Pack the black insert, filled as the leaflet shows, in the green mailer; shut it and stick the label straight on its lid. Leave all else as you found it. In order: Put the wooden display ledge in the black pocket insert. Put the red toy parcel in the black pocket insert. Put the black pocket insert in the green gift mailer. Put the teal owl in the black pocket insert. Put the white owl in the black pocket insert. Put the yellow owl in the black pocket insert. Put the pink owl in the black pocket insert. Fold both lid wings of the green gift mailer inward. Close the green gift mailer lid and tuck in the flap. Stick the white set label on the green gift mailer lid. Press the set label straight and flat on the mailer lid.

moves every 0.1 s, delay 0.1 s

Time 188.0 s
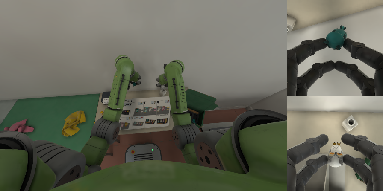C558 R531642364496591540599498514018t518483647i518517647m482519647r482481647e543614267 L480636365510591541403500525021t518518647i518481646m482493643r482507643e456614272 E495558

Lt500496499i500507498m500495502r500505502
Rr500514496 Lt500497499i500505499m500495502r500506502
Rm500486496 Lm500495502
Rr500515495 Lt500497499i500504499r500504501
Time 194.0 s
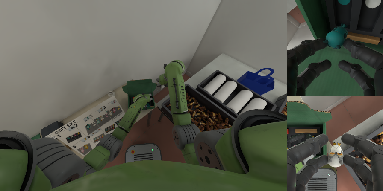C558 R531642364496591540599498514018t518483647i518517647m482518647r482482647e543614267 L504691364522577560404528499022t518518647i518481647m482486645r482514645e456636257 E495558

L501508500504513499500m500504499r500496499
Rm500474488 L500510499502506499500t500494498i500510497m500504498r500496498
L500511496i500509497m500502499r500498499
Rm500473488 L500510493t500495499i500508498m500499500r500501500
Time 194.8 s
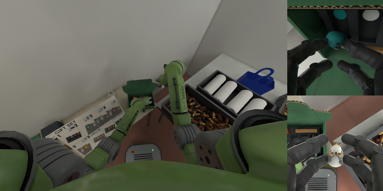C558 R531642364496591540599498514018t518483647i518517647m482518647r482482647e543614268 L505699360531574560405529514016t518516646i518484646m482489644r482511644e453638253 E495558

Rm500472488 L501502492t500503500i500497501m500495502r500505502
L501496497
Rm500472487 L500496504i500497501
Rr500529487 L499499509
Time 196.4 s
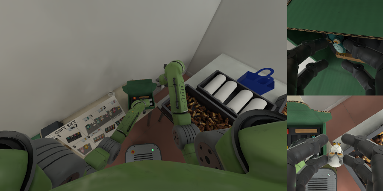C558 R531642364496591540599498514018t518483647i518517647m482518647r482482647e543614267 L506704360531574560405529514028t518522646i518478646m482479646r482522646e454639254 E495558

Lt500504501i500497500
Rr500531485 Lt500503501
Rm500470485 Lt500503501i500501500
Lt500504501
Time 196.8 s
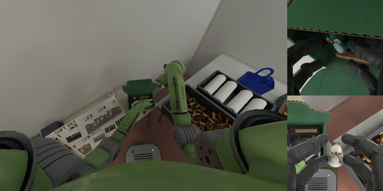C558 R531642364496591540599498514018t518483647i518517647m482518647r482482647e543614268 L506703360531574560405529514036t518525646i518473646m482474646r482526647e454639255 E495558

hold
Rm500469485
hold
Lt501505501
Rr500532484
hold
Lt500505502
hold
Lt500505502
Rm500468484 Lt500506501
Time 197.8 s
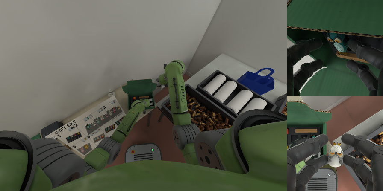C558 R531642364496591540599498514018t518483647i518517647m482518647r482482647e543614268 L506703360531574560405529514036t518526647i518473646m482474646r482526647e454639255 E495558

hold
hold
Rr500533484 L499495499
L499487499
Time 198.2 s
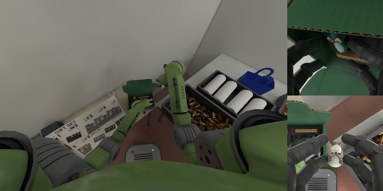C558 R531642364496591540599498514018t518483647i518517647m482518647r482482647e543614268 L506703360531574560405529514040t518529647i518473646m482474646r482526647e454639254 E495558

Rr500533483 L499479497t500502500
L498476495t500497499
L498484496t500496499
L499493498
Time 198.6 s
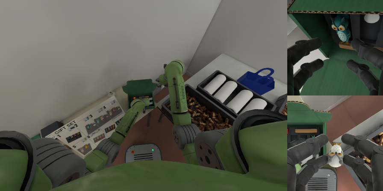C558 R531642364496591540599498514018t518483647i518517647m482518647r482482647e543614268 L505695358531574560405529514039t518529647i518473646m482474646r482526647e453638252 E495558

Rm500467483 Lt500498500
hold
hold
hold
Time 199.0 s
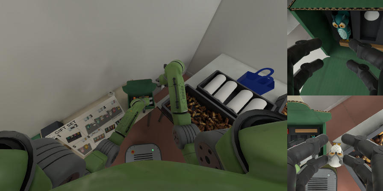C558 R531642364496591540599498514018t518483647i518517647m482518647r482482647e543614267 L505695358531574560405529514038t518527647i518473646m482474646r482526647e453638252 E495558

Rr500534483
R498501498 L496497497497495497500t500504500i500496500m500495500r500505500
R495505498501500500500 L488494494492484491500
R492508499502500500500m500466483r500534482e499509497 L481490493487476485500r500504500
R491509499502500499500e498513498 L477485494485472483500i500498500
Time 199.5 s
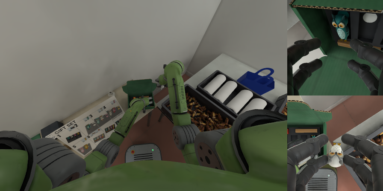C558 R530643363496591541599498514018t518483647i518517647m482518647r482482647e543615267 L502694357529576558407537498044t518530647i518470646m482470647r482530647e451637250 E495558

R490509499502500499500e498513499 L475479497485471484500
R490510499502500500500m500466482e499508496 L472475499486471484500e499494501
R490510499502500500500e499507495 L471471501486471484500e497492502
R491510498502500500500 L469469502486470485500
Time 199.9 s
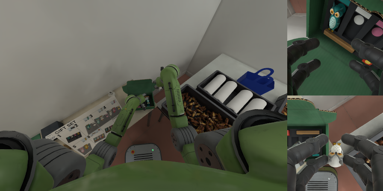C558 R526648364497590543599497514018t518483647i518517647m482518647r482482647e542619266 L491685356525581553429553454046t518531647i518469646m482469647r482531647e450634249 E495558

R491509499502500500500 L467465505487470485500
R490511498502500500500 L464464505487470485500
R489510499502500499500r500535482 L462462506488469486500
R490510499502500499500m500465482 L460462507488469486500
